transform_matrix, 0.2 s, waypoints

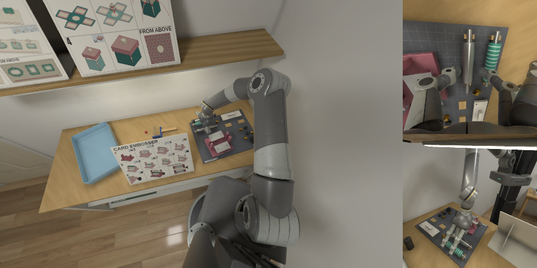R 553 354 70, 11 9 -99, 78 61 14, 38, tips 0 -32 176, 30 125 157, 0 29 178, -30 123 158. Base. Head 20 61. Camera 2 180 976, 46 17 -87, 35 -94 0
matrix: -0.616 0.781 0.106 0.553 0.788 0.609 0.091 0.354 0.006 0.140 -0.990 0.070; gripper: 0.038; thumb: 0.000 -0.032 0.176; index: 0.030 0.125 0.157; middle: 0.000 0.029 0.178; ring: -0.030 0.123 0.158
base: 0.000 0.000 0.000
head: 0.353 1.058

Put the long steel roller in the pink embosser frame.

matrix: -0.616 0.781 0.106 0.553 0.788 0.609 0.091 0.354 0.006 0.140 -0.990 0.055; gripper: 0.028; thumb: 0.000 -0.026 0.174; index: 0.030 0.121 0.161; middle: 0.000 0.021 0.176; ring: -0.030 0.122 0.159
base: 0.000 0.000 -0.001
head: 0.348 1.057
